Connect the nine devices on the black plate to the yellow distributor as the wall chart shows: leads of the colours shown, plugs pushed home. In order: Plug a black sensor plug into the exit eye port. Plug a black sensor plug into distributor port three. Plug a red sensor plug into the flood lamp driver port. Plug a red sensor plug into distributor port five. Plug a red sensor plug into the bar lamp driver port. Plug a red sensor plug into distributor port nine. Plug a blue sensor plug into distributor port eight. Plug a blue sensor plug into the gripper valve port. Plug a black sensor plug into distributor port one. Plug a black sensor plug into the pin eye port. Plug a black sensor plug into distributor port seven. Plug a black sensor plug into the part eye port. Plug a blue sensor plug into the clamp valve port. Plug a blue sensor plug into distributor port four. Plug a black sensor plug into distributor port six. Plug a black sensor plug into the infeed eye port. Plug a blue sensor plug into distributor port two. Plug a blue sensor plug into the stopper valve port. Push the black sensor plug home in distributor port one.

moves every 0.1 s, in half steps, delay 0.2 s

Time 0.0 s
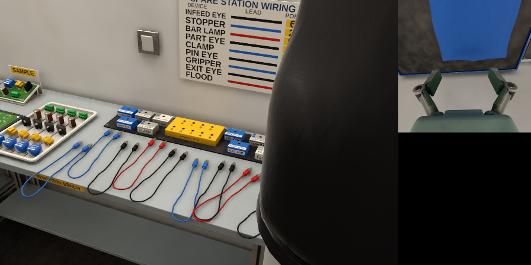C531 R661610481500600500408500538096e650560459

hold
R500494500
R500480500e500480500
R500462500e500462500
R500448500e500448500
R500448500e500446500
R500458500
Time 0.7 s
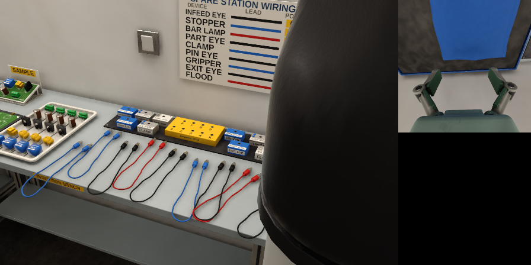C531 R661606481500600500408500538096e650555459

R500474500e500474500
hold
hold
hold
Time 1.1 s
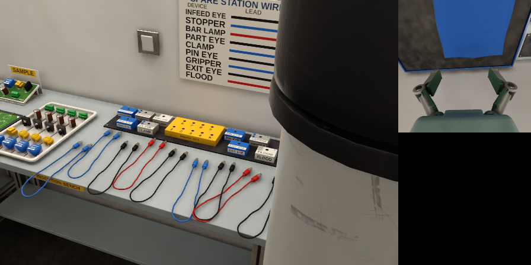C531 R661600481500600500408500538096e650550459

hold
hold
B500502500
B500507500
B500514500
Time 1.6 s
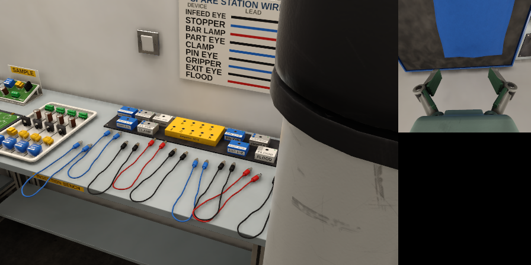C531 R661599481500600500408500538096e650550459

B499521500
B499528500
B500534500
B499540500
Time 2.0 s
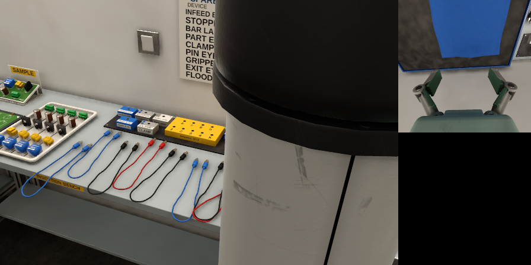C531 R655600483500600500408500538096e642550462

B498546501
B499552501
B499556500
B498560500
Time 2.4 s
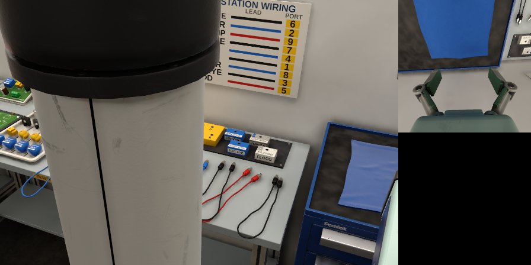C531 R637599489500600500407500538096e624550469

B499564500
B499567500
B498570500
B498572501
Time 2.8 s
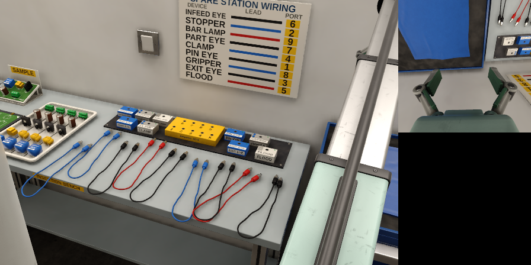C531 R612599499500600500407500538096e598550479

B499573501
B499573500
B498573500
B498572500
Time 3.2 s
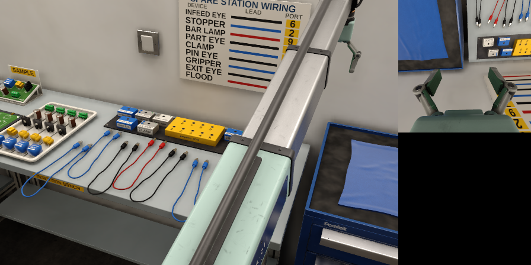C531 R583600511500600500407500538096e569550491

B499570501
B499568501
B498565500
B498562500
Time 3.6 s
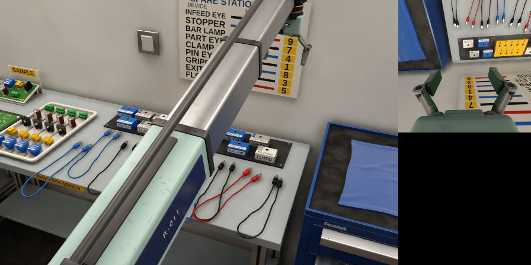C531 R554600522500600500407500538096e540550502

B499558500
B500553500
B499548500
B499543501
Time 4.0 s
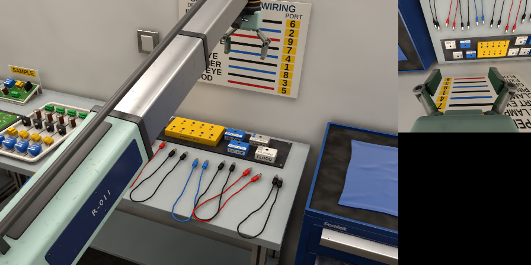C531 R529599532500600500407500538096e516550511

B499537501
B499530500
B500523500
B500517500
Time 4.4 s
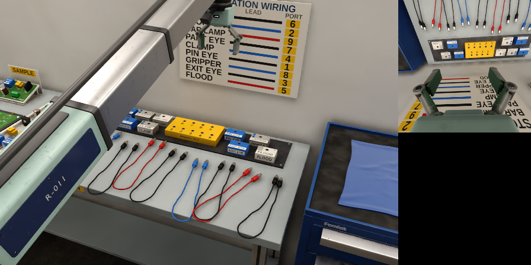C531 R512600538500600500407500537096e500550517

B500510500
hold
hold
hold
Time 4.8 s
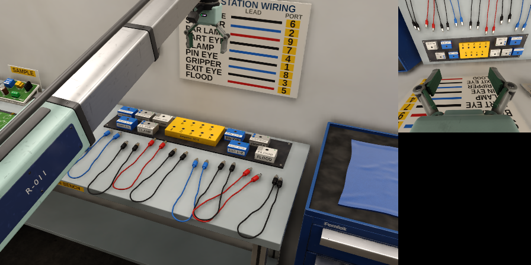C531 R506599540500600500407500538096e496550519

hold
hold
hold
R502514492502508499460
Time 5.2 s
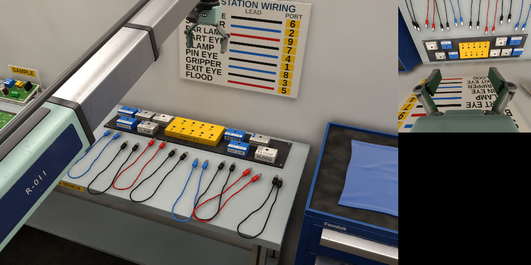C531 R507599540500600500407500538096e496550518

R506530483505518497460
R510546473513540495460
R511552471520564495460
R511554471530586497468
R511554471536600498500
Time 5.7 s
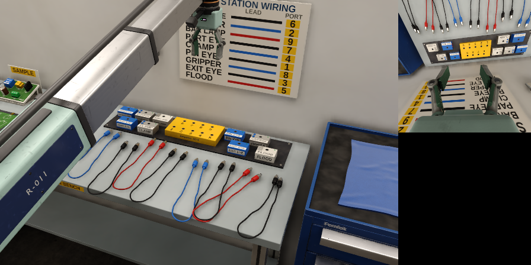C531 R508604538502600504413500549047e496555512

R513554470540608502500
R513554470543610508500
R513554470546610513500
R513554470549610518500
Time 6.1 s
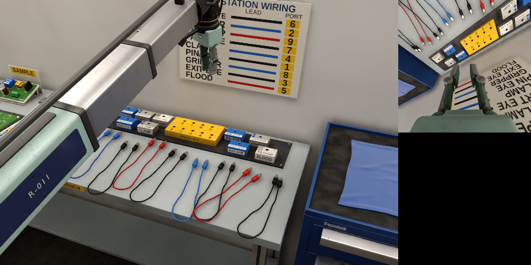C531 R509613533509598520450487586023e493565498

R513554470552608523500
R513554470555604528500
R513552470556602535500
R512552468558598538500
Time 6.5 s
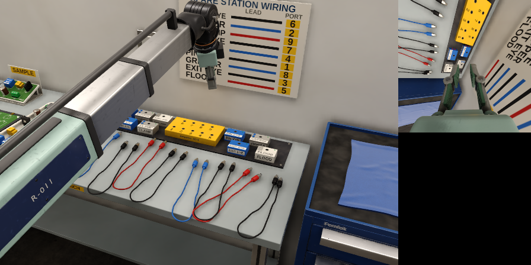C531 R511622528518591538509461591023e489577483

R512554468560596542500
R512554468562592545500
R511552471564588551500
R511552471567584557500
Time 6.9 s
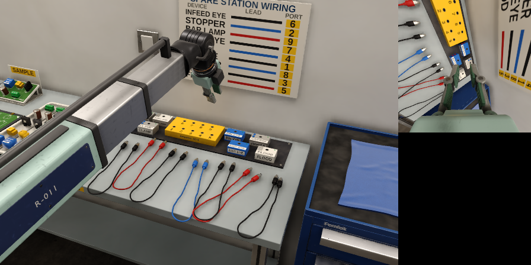C531 R513630523525580554561444556023e486590470

R513552470569580560500
R512552468569576562500
R512552468568568563500
R511554466561560560500
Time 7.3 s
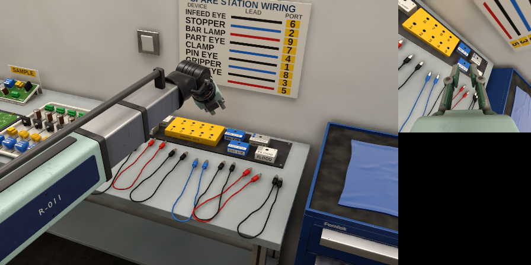C531 R515639519531566568590457501023e484604457

R513556465550544548500
R513556465536530535500
R509546472521518520500
R507534480
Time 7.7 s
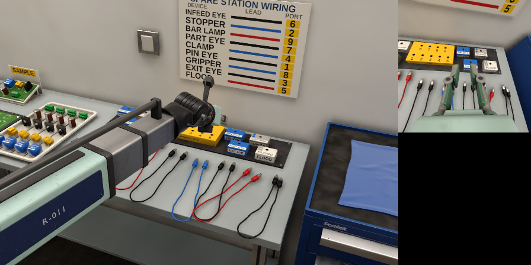C531 R517648514536552577592492463023e483618448

R505518488
hold
R501504497
hold
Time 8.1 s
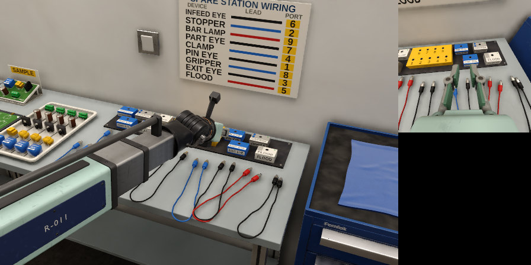C531 R518653510537550579590500457023e483622445

hold
hold
R500512500
R501524497
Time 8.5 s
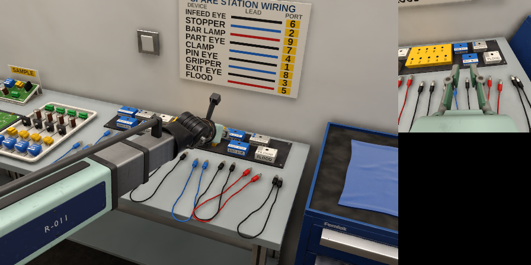C531 R518653510537550578590500457023e483622445

R502540496
R502550495
R502558495500498500500
R502564495
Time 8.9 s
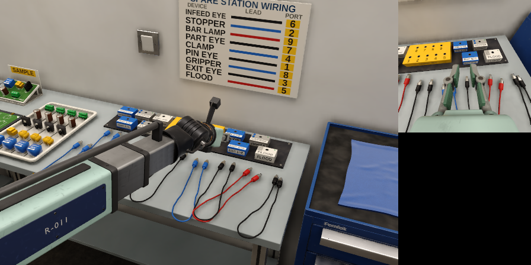C531 R518658510537550578590500457023e483626445

R502568495498498501500
R502568495
R502568495
R501564497
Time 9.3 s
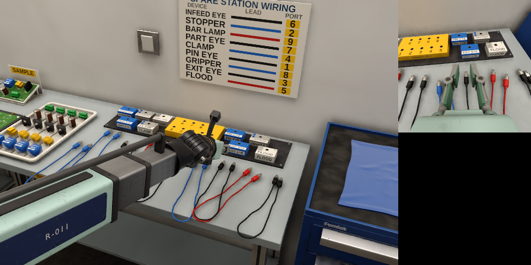C531 R519669509536550579591500458023e484635444

R501558497
R500550500
R500538500
R500526500
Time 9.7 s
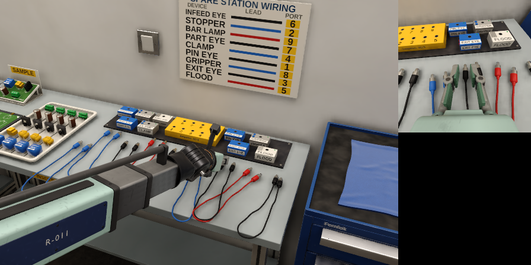C531 R519678509536550579591500458023e485643444

R500516500
hold
hold
hold
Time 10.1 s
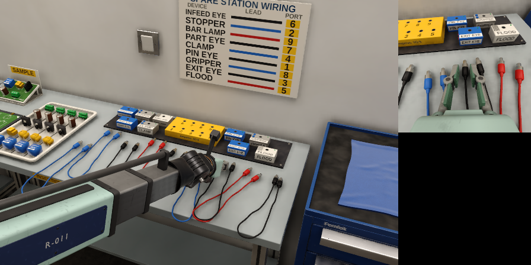C531 R519682509536550579591500458023e485646444

hold
R500500500500500500476
hold
hold
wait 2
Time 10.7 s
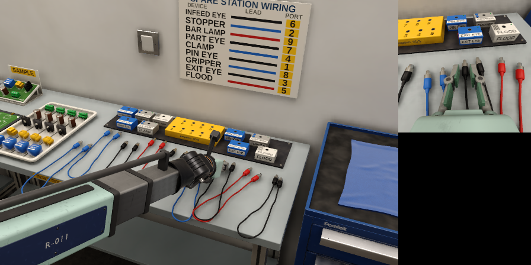C531 R519682509536550579591500458014e485646444

hold
hold
hold
hold
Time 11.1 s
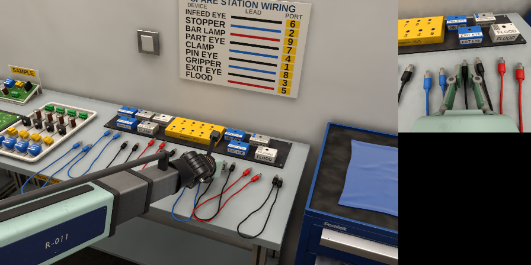C531 R519682509536550579591500458013e485646444

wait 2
R500482500
R500464500498500497500
R502450503487498485500
R503448505475498468500
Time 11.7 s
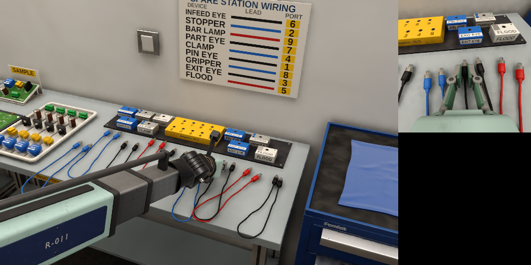C531 R519680509536550579591500458013e485644444

R506452510461496455500
R509460511449492446500
R512462514439490440500
R516466516427486436500
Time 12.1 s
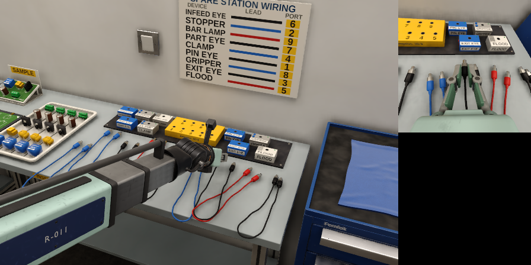C531 R519673510543555572590479462013e481635449

R518468520416482437500
R518470524407478445500
R519474529402474452500
R519478533397468464500
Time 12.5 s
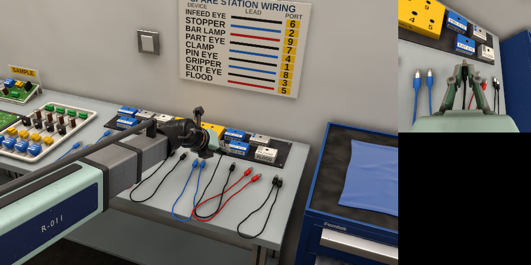C531 R521668512557563552579440487013e477627463

R520484535396464474500
R520488539395460486500
R520492539397456496500
R519494542399452509500
